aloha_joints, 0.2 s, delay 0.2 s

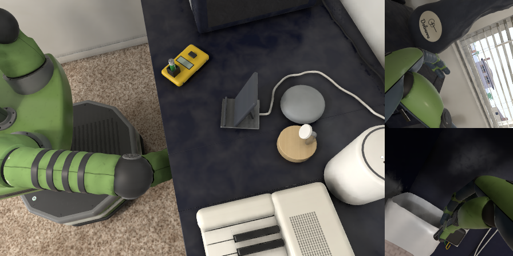R joints 20 81 13 87 -19 -57 -28, 791 -150 413, 61 12 -79, 78 11 62, 9, tips 15 30 147, 23 53 143, 5 54 144. L joints -19 -10 -3 119 -20 -10 101, 593 126 1196, 53 -85 8, -84 -51 18, 118, tips 15 27 141, 23 -110 144, 6 -110 144. Torso joints 226. Camera 619 -559 1446, -2 42 -91, 97 -20 -11
[-0.324, -0.180, -0.044, 2.083, -0.355, -0.175, 1.766, 1.00, 0.015, 0.027, 0.141, 0.023, -0.110, 0.144, 0.006, -0.110, 0.144, 0.342, 1.420, 0.231, 1.518, -0.324, -0.999, -0.494, 0.07, 0.015, 0.030, 0.147, 0.023, 0.053, 0.143, 0.005, 0.054, 0.144, 0.226]

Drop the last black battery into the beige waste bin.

[-0.326, -0.180, -0.046, 2.084, -0.357, -0.176, 1.768, 1.00, 0.015, 0.027, 0.141, 0.023, -0.110, 0.144, 0.006, -0.110, 0.144, 0.202, 1.603, 0.245, 1.018, -0.247, -0.699, -0.486, 0.00, 0.015, 0.037, 0.147, 0.022, 0.049, 0.142, 0.005, 0.050, 0.142, 0.226]
